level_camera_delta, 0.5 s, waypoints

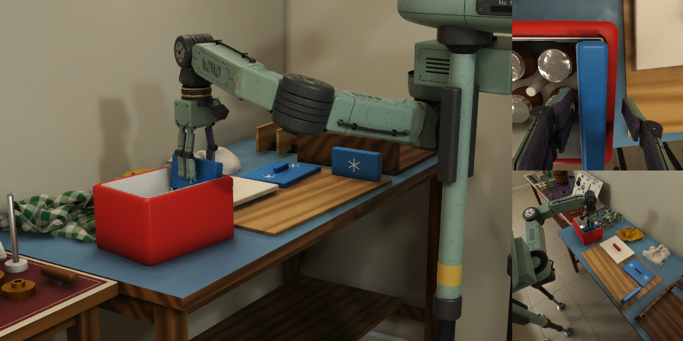R -129 450 1763, 0 100 0, 69 0 72, 56. Base. Camera 596, 0 25 97, 100 2 0

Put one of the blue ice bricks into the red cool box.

R500500500500500500483 B500500500
